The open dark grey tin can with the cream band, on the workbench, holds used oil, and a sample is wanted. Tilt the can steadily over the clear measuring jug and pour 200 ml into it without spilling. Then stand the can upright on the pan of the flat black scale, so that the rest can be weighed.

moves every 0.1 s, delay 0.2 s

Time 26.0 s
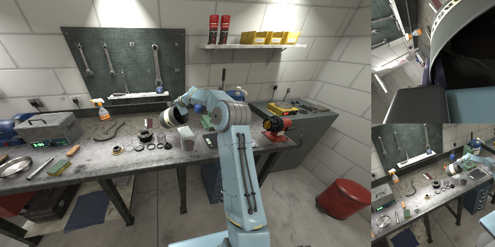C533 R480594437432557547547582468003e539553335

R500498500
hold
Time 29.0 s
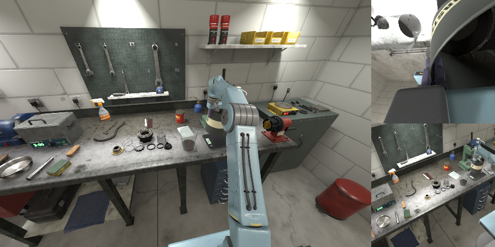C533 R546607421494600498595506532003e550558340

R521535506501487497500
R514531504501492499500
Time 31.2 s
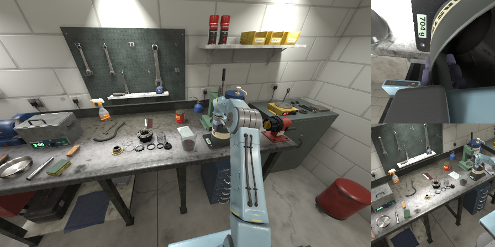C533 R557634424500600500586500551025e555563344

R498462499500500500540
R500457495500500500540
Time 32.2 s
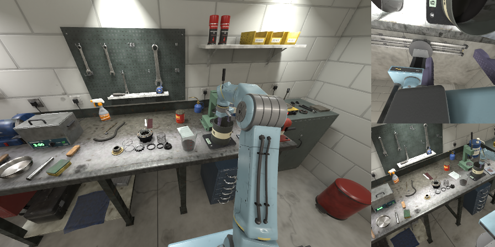C533 R555607400500600501586499551072e552539317

R500495474
R500498486
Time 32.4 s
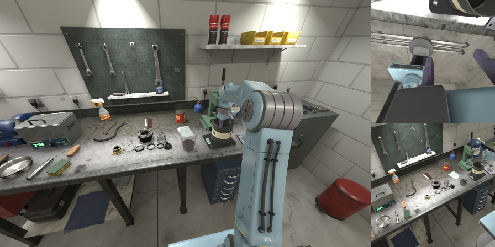C533 R555605391500600500586500551072e552535310

hold
R500500499
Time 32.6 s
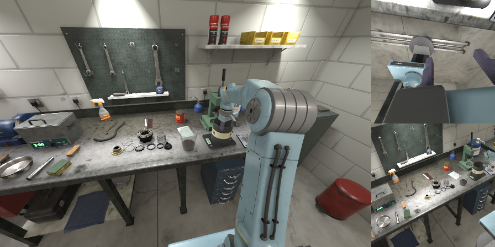C533 R555604386500600500586499551072e551533306

hold
hold
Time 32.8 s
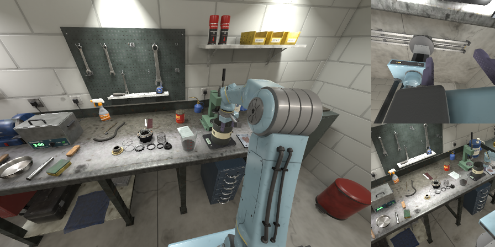C533 R555604386500600500586500551072e551533306

hold
hold
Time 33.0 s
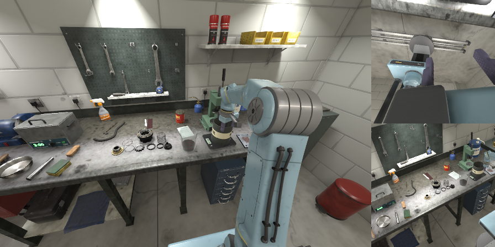C533 R555604385500600500586500551072e551533306

hold
hold
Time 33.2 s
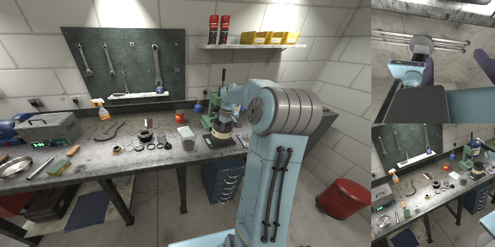C533 R555604385500600500586500551072e551533306

hold
hold
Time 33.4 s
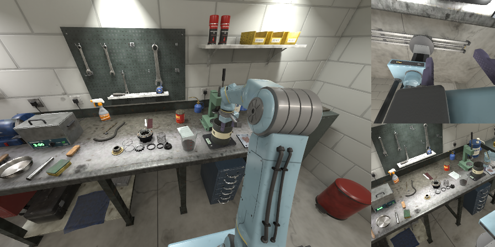C533 R555604385500600500586500551072e551533306

hold
hold
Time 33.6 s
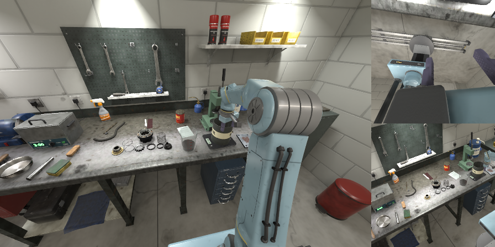C533 R555604385500600500586500551072e551533306

hold
hold
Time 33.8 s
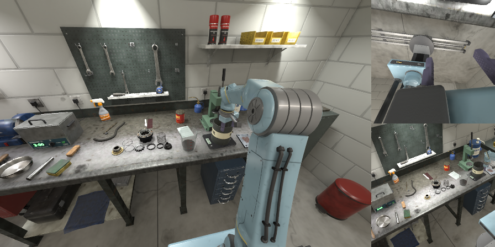C533 R555604385500600500586500551072e551533306

hold
hold
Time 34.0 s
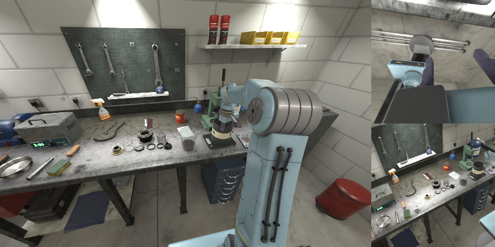C533 R555604385500600500586500551072e551533306

hold
hold
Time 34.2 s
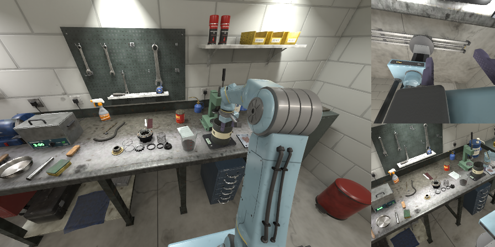C533 R555604385500600500586500551072e551533306

done
